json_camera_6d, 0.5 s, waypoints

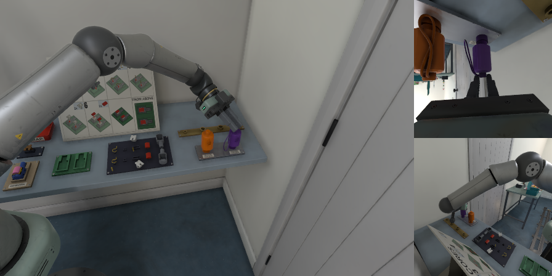R 95 -39 826, 63 77 -9, 66 -47 59, 15. Base. Camera 617, 5 -75 -66
{"arm": {"position": [0.095, -0.039, 0.826], "rotation": [-0.411, 0.437, 0.800, 0.656, -0.468, 0.592], "gripper": 0.015}, "base": [0.000, 0.000, 0.000]}

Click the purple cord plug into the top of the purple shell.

{"arm": {"position": [0.095, -0.038, 0.827], "rotation": [-0.411, 0.437, 0.800, 0.656, -0.468, 0.592], "gripper": 0.030}, "base": [0.000, 0.000, 0.000]}
